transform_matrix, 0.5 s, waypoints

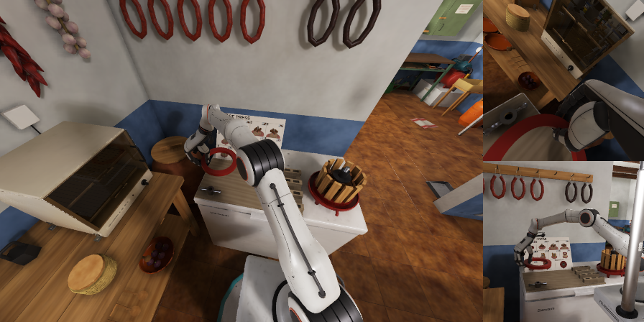R 581 515 988, 7 -15 -99, -29 94 -17, 19, tips 21 40 177, 34 80 178, 9 81 178, -15 61 80, -31 60 72. Base. Head 12 46. Camera 21 176 1636, 68 14 -72, 20 -98 0
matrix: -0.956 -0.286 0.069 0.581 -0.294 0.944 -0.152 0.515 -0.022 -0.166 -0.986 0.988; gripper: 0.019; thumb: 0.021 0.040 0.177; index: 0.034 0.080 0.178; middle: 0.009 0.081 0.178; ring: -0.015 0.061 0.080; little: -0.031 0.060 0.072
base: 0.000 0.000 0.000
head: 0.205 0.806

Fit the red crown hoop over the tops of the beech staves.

matrix: -1.000 0.021 0.010 0.609 0.019 0.982 -0.190 0.321 -0.013 -0.190 -0.982 1.059; gripper: 0.004; thumb: 0.026 0.078 0.163; index: 0.030 0.061 0.171; middle: 0.008 0.065 0.170; ring: -0.015 0.062 0.079; little: -0.030 0.060 0.072
head: 0.204 0.806
